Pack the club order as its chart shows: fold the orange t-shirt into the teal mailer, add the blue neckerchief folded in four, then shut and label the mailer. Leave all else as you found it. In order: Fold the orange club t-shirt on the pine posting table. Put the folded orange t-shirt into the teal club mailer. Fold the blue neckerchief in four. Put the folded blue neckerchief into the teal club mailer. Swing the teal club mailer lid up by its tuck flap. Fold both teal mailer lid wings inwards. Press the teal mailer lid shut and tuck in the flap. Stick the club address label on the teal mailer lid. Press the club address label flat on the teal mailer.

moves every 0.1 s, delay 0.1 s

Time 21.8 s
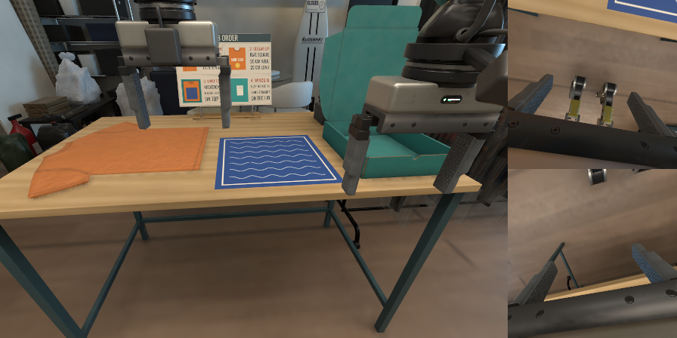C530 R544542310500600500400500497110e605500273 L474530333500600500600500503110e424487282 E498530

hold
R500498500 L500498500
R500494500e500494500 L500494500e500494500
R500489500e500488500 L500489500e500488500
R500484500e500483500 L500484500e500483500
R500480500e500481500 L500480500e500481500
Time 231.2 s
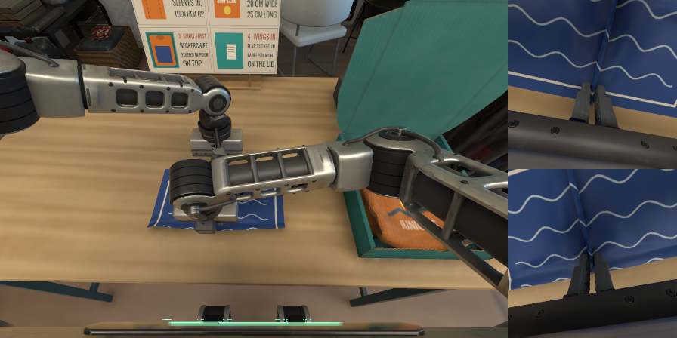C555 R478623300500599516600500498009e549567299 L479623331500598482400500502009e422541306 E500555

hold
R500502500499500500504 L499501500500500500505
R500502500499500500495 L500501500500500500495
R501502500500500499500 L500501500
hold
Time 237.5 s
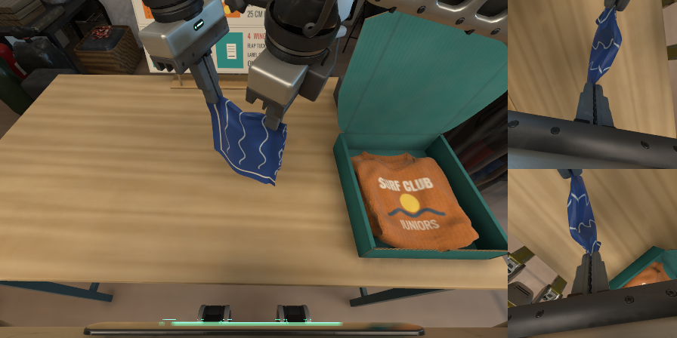C555 R507563316490598516548491587002e582526305 L483563330519598500452509413002e408508298 E500555

R508496509502485499500 L502496495501486499500
R508496509501485499500 L502496495501486499500
R508496508501486499500 L501496496502486499500
R509496508501486500500 L501495496502486500500e499490496
R508496508502486500500 L502495495501486500500e500489496
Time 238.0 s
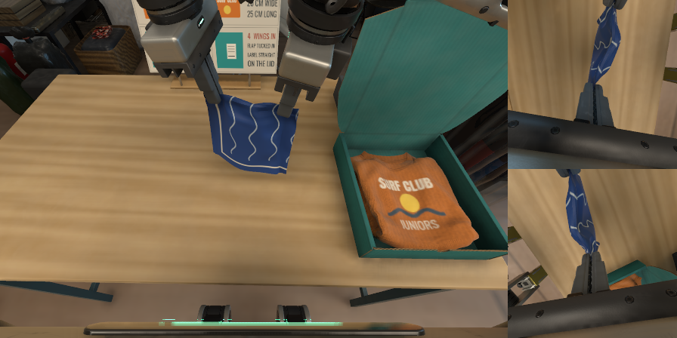C555 R511561321487598515523488597002e587526302 L484561327519598508477512403002e406506296 E500555

R508496508502486499500 L502496495501486499500e501492497
R508496507501487499500 L501497495501486499500e500494497
R505497505501492500500
L501499499500498500500
hold
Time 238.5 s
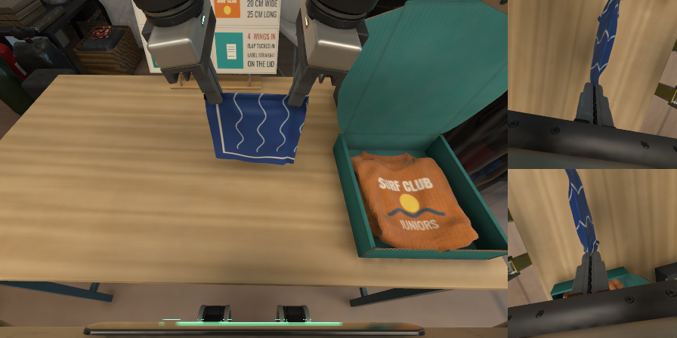C555 R515559324484598514502486599002e591527301 L484559325518597513497514401002e406502294 E500555

hold
hold
hold
L500500500500499500500
B500500501
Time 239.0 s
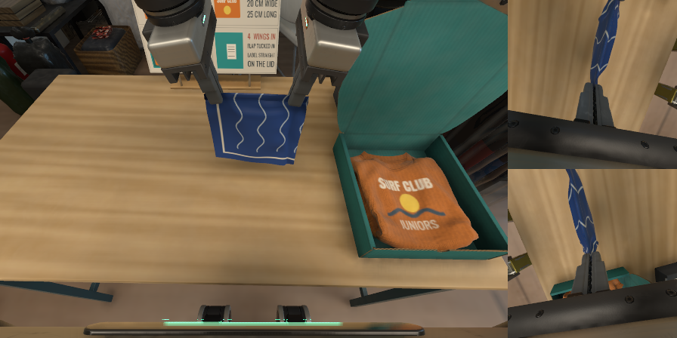C555 R515559324484598514502486599002e591527300 L484559325518598513497514401002e406502294 E500555

B499500505
B498500513
L499500500 B496500521
R499500500 B495500529
B494500537
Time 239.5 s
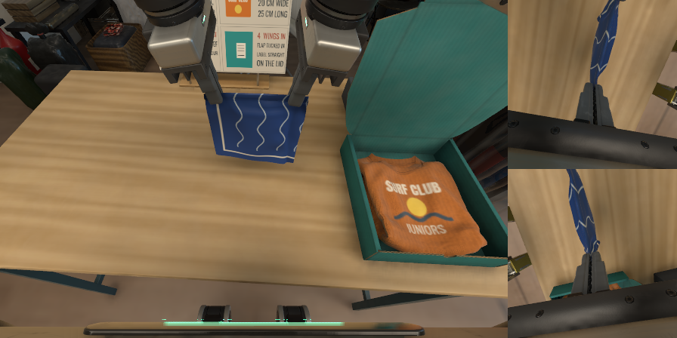C555 R515559324484598514502486599002e592527300 L484559325518598513498514401002e407501296 E500555

B492500545
L499500500 B491499551
R499500499500499499500 B490499557
B490499562
B489500567
